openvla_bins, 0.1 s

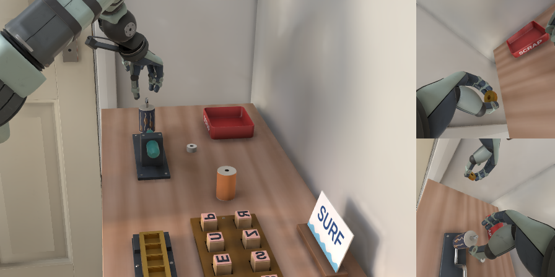R -146 -112 1301, -3 90 43, 53 -35 77, 50, tips 13 8 104, 20 70 105, 6 71 105, -8 34 55. L -191 -189 1445, -3 90 43, -80 23 -56, 23, tips 13 -21 105, 20 -55 105, 6 -57 105, -9 -36 47. Base. Camera 1415, 3 -90 -43

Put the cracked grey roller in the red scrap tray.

127 134 131 128 128 128 146 128 125 128 128 128 128 128 129 128 128 128 128 128 128 128 128 128 128 23 128 128 128 128 128 128 128 128 128 128 128 128 128 128 128
